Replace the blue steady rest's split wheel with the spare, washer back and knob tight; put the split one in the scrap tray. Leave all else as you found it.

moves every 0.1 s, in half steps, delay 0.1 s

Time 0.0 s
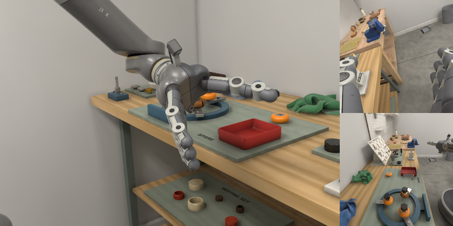C517 R520554403554531422418538458152t500408676i530590678m500590678r470590678e421469412

hold
B504500501
B513500502
B525500505
B537500507
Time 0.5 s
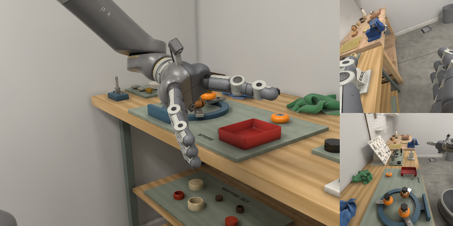C517 R523553408555531422418539458152t500408676i530590678m500590678r470590678e423469417

B547500509
B555501510
B560501512
B563501511
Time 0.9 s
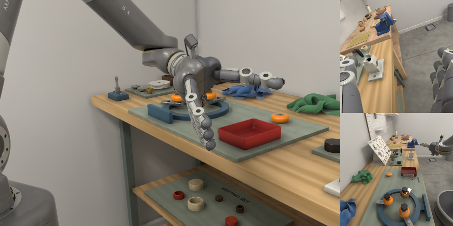C517 R532554433557531424419538455152t500408676i530590678m500590678r470590678e433469438

B562501510
B560501510
B554500509
B546500508
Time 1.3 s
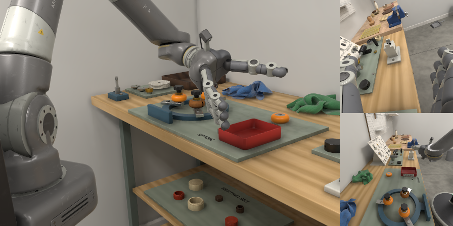C517 R542554460559531426421538453152t500408676i530590678m500590678r470590678e443469462

B536500507
B525500505
B512500502
hold
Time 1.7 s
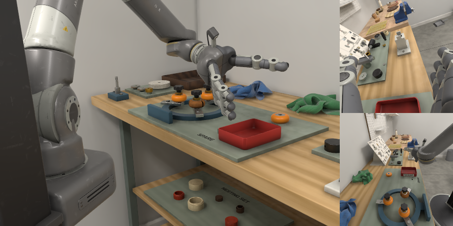C517 R547554472560531426421538452152t500408676i530590678m500590678r470590678e447469473

hold
hold
hold
R497500506511504493500t500505500i500494500m500494500r500494500
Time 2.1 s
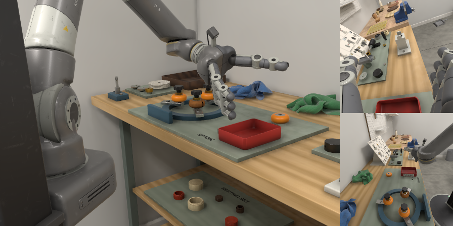C517 R546554472560531427421538452152t500408676i530590678m500590678r470590678e447469473

R492498513522508486500t500512500i500488500m500488500r500488500
R489496523537512478500i500489500m500489500r500489500
R486496533550518467500t500510499i500490499m500490499r500490499
R481496540563528461500t500508499i500490499m500490499r500490499
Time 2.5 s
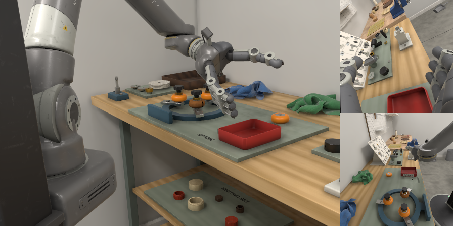C517 R544553476560540430427562472134t500420676i530577678m500577678r470577678e446467469

R479494548573534458500t500507500i500489500m500489500r500489500
R478494550577540456500t500506500i500488500m500488500r500488500
R479494548577544458500t500507500i500488500m500488500r500488500
R478494550575548462500t500508500i500488500m500488500r500488500
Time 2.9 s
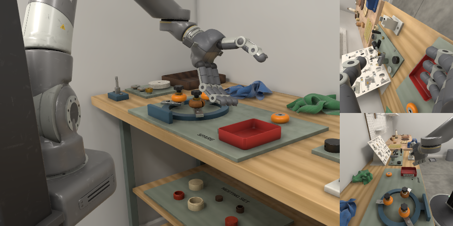C517 R539553488557557441453582534111t500428676i530562678m500562678r470562678e444464463

R479494548574552464500t500508499i500488500m500488500r500488500
R479494548574554466500t500509499i500488500m500488500r500488500
R479496548574558470500t500510500i500488500m500488500r500488500
R478496550573560474500t500511500i500488500m500488500r500488500
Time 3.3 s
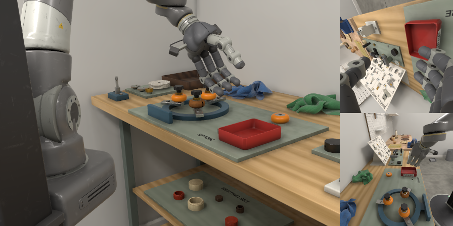C517 R534552499552572455498554584087t500437676i530548678m500548678r470548678e443462459

R479496548571564478500t500511500i500488500m500488500r500488500
R479496548568566481500t500511500i500489500m500489500r500489500
R479496548568568485500t500511500i500495500m500495500r500495500
R479496548566572489500t500512500i500496500m500496500r500496500
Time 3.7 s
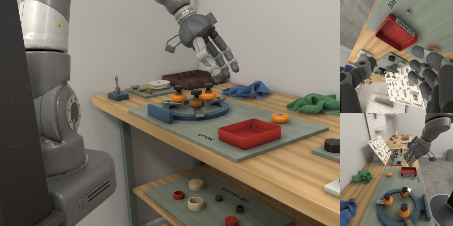C517 R530551509547583469542509590065t500448676i530536678m500536678r470536678e442461456

R479494548565574493500t500512500
R479496548563574495500t500512500
R479496546563576499500t500506499i500495499m500495499r500495499
R479498548560578505500t500503500i500499500m500499500r500499500
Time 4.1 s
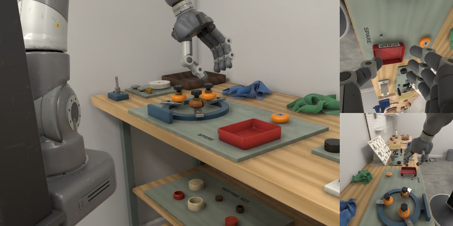C517 R525551520540591487583470547050t500461676i530534678m500534678r470534678e442460453

R479498548557580510500t500505499i500497500m500497500r500497500
R479498546557580514500t500502500i500502500m500502500r500502500
R479496546555580516500
R479496546552580520500i500502500m500502500r500502500
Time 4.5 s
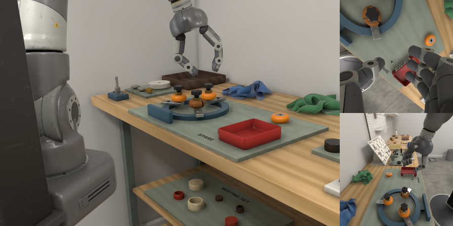C517 R520550532530595509592474469045t500464675i530533678m500533678r470533678e442459450

R481498548550578524500
R483498542542570525500
R484498532534558524500
R487500525526542519500
